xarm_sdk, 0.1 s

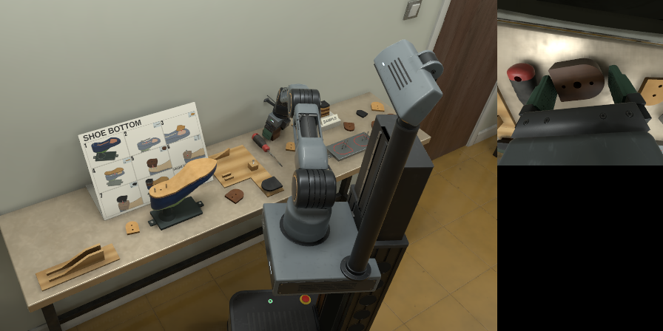R 61 -620 24, 14 -15 -98, -71 -70 0, 86. Base. Camera 423 999 1293, -12 -74 -67, -99 10 7
arm.set_servo_cartesian([61.4, -619.5, 23.6, 179.9, -12.0, -45.6])
arm.set_gripper_position(776)
base.move(0.0, 0.0, 0.0)

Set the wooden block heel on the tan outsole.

arm.set_servo_cartesian([61.5, -619.8, 23.8, 179.9, -12.0, -45.8])
arm.set_gripper_position(414)
base.move(-0.1, 0.0, 0.0)
